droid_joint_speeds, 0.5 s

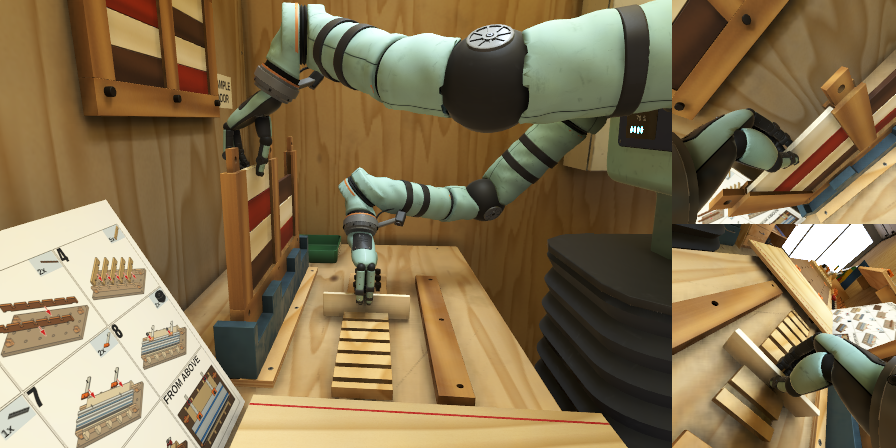R joints 33 23 -22 84 96 -101 -29, 462 -114 44, 0 0 -100, 0 100 0, 4, tips 13 31 105, 18 48 105, 3 48 104. L joints 84 8 -37 50 65 -101 75, 633 -34 282, -7 -3 -100, -100 3 7, 4, tips 12 -31 105, 18 -48 105, 3 -47 104. Torso joints 316. Base. Camera 451 593 353, 9 -97 -24, -100 -9 -1

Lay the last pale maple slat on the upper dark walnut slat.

[0.06, 0.08, -0.02, 0.14, 0.13, -0.09, 0.19, 1.00, 0.000, 0.000, 0.000, 0.000, 0.000, 0.000, 0.002, -0.003, -0.002, 0.00, 0.00, 0.00, 0.00, 0.00, 0.00, 0.00, 0.94, 0.001, 0.023, 0.007, 0.001, -0.012, 0.004, -0.001, -0.013, 0.005, 0.000, 0.000, 0.000, 0.000]
